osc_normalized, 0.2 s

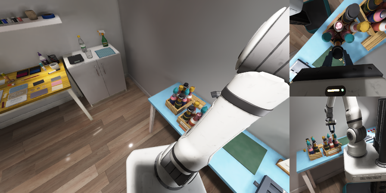R 277 -329 241, 0 0 -100, 99 -17 0, 33. Base. Head -8 49. Camera 1 139 765, 65 -9 -75, -14 -99 0

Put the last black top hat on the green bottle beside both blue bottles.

[0.002, 0.000, -0.019, 0.004, 0.001, 0.000, 0.43, 0.000, 0.000, 0.000, 0.000, 0.000]
